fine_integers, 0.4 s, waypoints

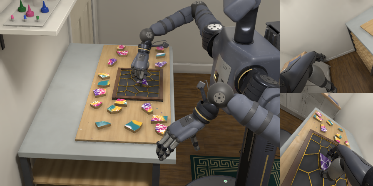R 370 -367 875, -1 1 -100, 51 86 0, 30, tips 15 16 124, 15 77 125, 6 45 63, -10 43 56, -22 42 51. L 421 384 1079, 0 0 -100, -100 0 0, 96, tips 15 12 123, 21 -106 124, 4 -106 125, -13 -107 122, -28 -104 102. Base. Camera 726 1244 1867, -17 -82 -54, -98 20 1
36975,-36694,87453,-8226,-30217,-55,3010,1493,1575,12406,1492,7669,12527,620,4500,6279,-982,4296,5565,-2187,4206,5097,42138,38445,107932,22213,-22209,-21,9600,1504,1198,12309,2111,-10566,12424,397,-10619,12530,-1255,-10691,12154,-2814,-10436,10223,0,0,0

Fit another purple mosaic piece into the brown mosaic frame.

36979,-36731,87689,-8250,-30205,-58,3016,1503,1511,12410,1494,7797,12524,620,4442,7166,-970,4042,6400,-2138,3980,5559,42240,38453,107958,22215,-22213,-4,9600,1502,1197,12309,2111,-10564,12424,397,-10617,12531,-1256,-10692,12153,-2815,-10435,10223,15,4,-5
